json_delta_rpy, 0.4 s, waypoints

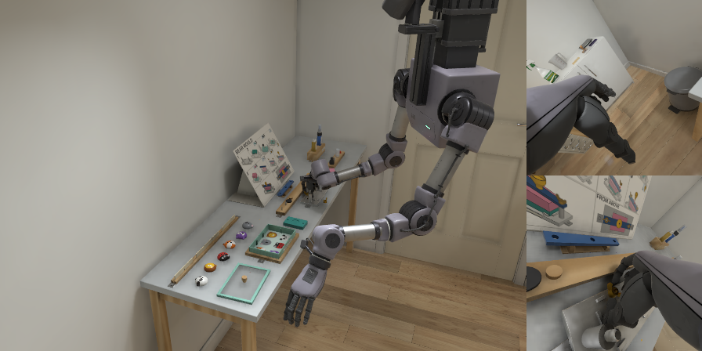R 376 -465 10, 1 -5 -100, 9 -99 5, 16, tips 16 24 108, 23 68 109, 5 43 74, -11 40 66, -27 38 60. L 590 425 117, 2 0 -100, -74 -67 -1, 96, tips 15 12 123, 26 -105 124, 5 -106 125, -16 -106 122, -40 -102 103. Base. Camera 812 1446 1048, -10 -90 -43, -99 12 -2

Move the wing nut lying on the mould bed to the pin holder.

{"right": {"position": {"x": -0.2, "y": 0.0, "z": -0.1}, "grip": 0.08, "thumb": {"thumb_x": 0.0, "thumb_y": 5.0, "thumb_z": 0.0}, "index": {"index_x": -0.3, "index_y": -8.2, "index_z": 0.0}, "middle": {"middle_x": 0.0, "middle_y": -0.1, "middle_z": 0.0}, "ring": {"ring_x": 0.0, "ring_y": 0.0, "ring_z": 0.1}, "little": {"little_x": 0.0, "little_y": 0.0, "little_z": -0.1}}, "left": {"position": {"x": 0.0, "y": 0.1, "z": 0.0}}, "base": {"forward": 0.0, "left": 0.1, "turn_left": 0.0}}
